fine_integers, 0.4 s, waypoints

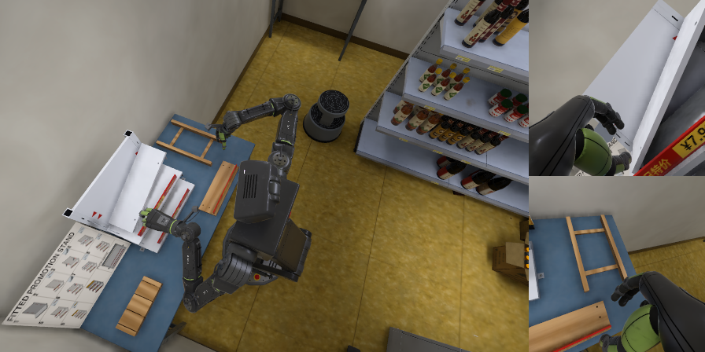R 359 -304 322, -9 37 -93, 67 -67 -33, 50, tips 15 14 124, 24 79 126, 6 79 125, -10 40 66, -21 39 60. L 477 163 329, 67 16 -72, -74 10 -67, 33, tips 15 -23 124, 24 -71 125, 6 -71 125, -10 -40 66, -22 -40 59. Base. Camera -3 243 1394, 8 -40 -91, -93 -37 8
35944,-30411,32211,-25649,-10144,-791,5016,1485,1410,12434,2389,7925,12553,636,7929,12527,-956,4037,6605,-2107,3862,5988,47669,16271,32885,-16872,17601,-5006,3292,1463,-2286,12406,2411,-7074,12483,617,-7083,12473,-960,-3998,6599,-2152,-3953,5925,0,0,0

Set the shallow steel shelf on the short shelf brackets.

35949,-30422,32223,-25648,-10144,-795,5015,1484,1404,12434,2397,7880,12556,636,7904,12518,-956,4032,6603,-2065,3864,5950,47800,15357,32114,-10063,19679,-632,3282,1478,-2272,12406,2414,-7078,12481,615,-7089,12470,-961,-4002,6564,-2137,-3954,5933,-8,-5,0
